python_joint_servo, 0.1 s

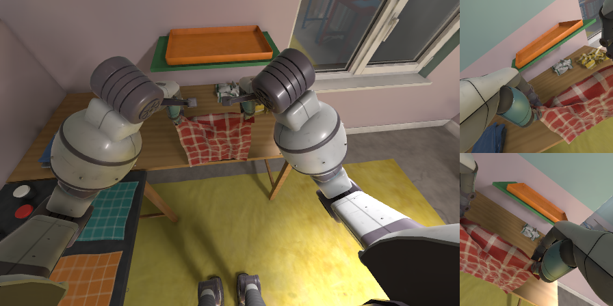R joints 40 22 -27 140 14 -115 38, 532 -101 372, 16 0 -99, 99 2 16, 0, tips 21 51 151, 29 70 153, 6 69 153. L joints 44 30 -32 140 20 -113 48, 534 118 371, 16 -1 -99, -99 -1 -16, 0, tips 21 -52 152, 30 -70 155, 6 -65 153. Torso joints 560. Base. Head -6 54. Camera 112 -5 750, 58 -6 -81, -10 -100 0
right.servo_j([0.700, 0.387, -0.472, 2.449, 0.244, -2.011, 0.665])
right.gripper.move(0.000)
right.move_thumb(0.021, 0.051, 0.151)
right.move_index(0.029, 0.070, 0.153)
right.move_middle(0.006, 0.069, 0.153)
left.servo_j([0.764, 0.530, -0.551, 2.452, 0.348, -1.965, 0.835])
left.gripper.move(0.000)
left.move_thumb(0.021, -0.052, 0.152)
left.move_index(0.030, -0.070, 0.155)
left.move_middle(0.006, -0.065, 0.153)
torso.move(0.560)
base.move(0.000, 0.000, 0.000)
head.move(-0.099, 0.951)

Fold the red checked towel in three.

right.servo_j([0.855, 0.506, -0.560, 2.461, 0.399, -2.018, 0.842])
right.move_thumb(0.025, 0.074, 0.141)
right.move_index(0.029, 0.053, 0.146)
right.move_middle(0.006, 0.062, 0.150)
left.servo_j([0.856, 0.546, -0.555, 2.463, 0.419, -2.007, 0.875])
left.move_thumb(0.025, -0.078, 0.140)
left.move_index(0.029, -0.050, 0.146)
left.move_middle(0.007, -0.060, 0.150)
torso.move(0.559)
head.move(-0.097, 0.951)
